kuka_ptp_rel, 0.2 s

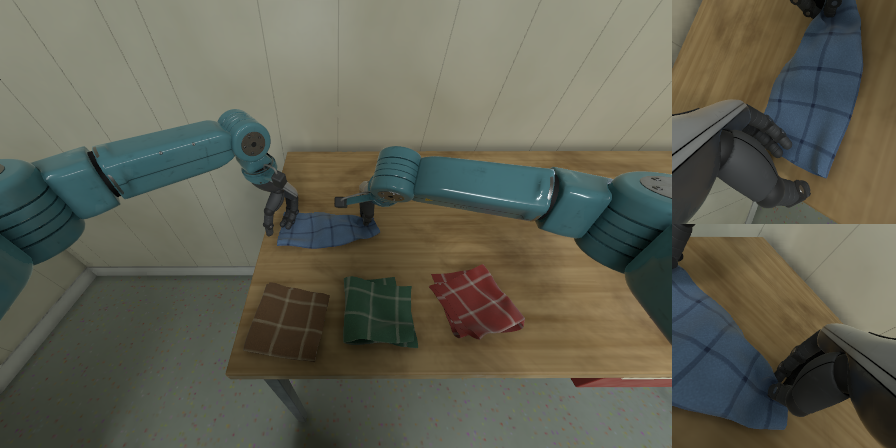R joints 99 25 -92 93 -131 73 -106, 629 -74 823, 0 0 -100, 100 3 0, 0, tips 17 42 122, 21 57 125, 4 56 124. L joints 102 26 -90 75 84 -77 20, 603 133 827, -36 21 -91, -79 45 42, 43, tips 15 -18 124, 21 -76 125, 4 -76 125. Torso joints 173. Base. Head 0 45. Camera 210 0 1227, 71 0 -71, 0 -100 0

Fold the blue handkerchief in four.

R: PTP_REL {A1 0.10, A2 -0.12, A3 0.08, A4 -0.41, A5 0.20, A6 -0.10, A7 -0.31}
R: SET_thumb({thumb_x -2.9, thumb_y -22.1, thumb_z 8.7})
R: SET_index({index_x 1.2, index_y 15.3, index_z 5.6})
R: SET_middle({middle_x -0.4, middle_y 8.7, middle_z 3.2})
L: GRIP(44.4)
